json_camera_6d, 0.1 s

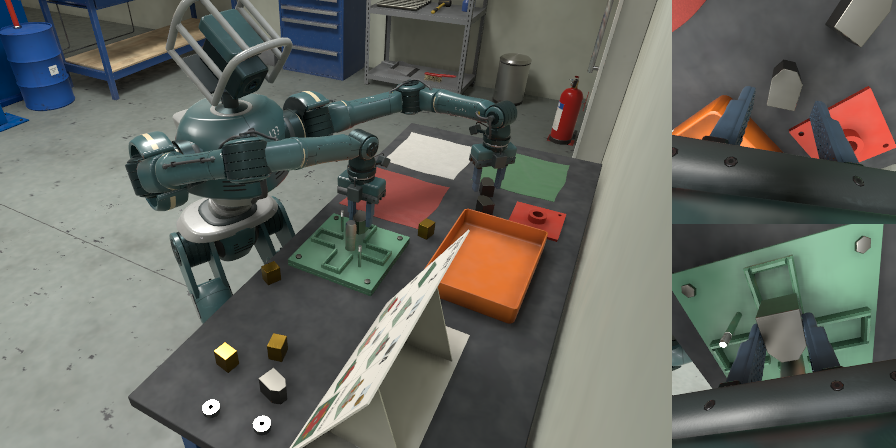R 63 -12 1279, 1 82 57, 87 27 -41, 36. L 418 -108 1396, 0 81 59, 98 -13 18, 56. Base. Camera 819, -1 -81 -58
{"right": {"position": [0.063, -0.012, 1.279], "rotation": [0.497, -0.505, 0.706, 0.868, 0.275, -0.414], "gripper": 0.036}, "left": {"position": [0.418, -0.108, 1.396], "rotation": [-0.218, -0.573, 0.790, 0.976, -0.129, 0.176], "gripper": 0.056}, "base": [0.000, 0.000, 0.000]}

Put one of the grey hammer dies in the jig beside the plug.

{"right": {"position": [0.063, -0.005, 1.284], "rotation": [0.495, -0.505, 0.707, 0.869, 0.273, -0.413], "gripper": 0.000}, "left": {"position": [0.417, -0.108, 1.396], "rotation": [-0.218, -0.573, 0.790, 0.976, -0.129, 0.176], "gripper": 0.056}, "base": [0.000, 0.000, 0.000]}
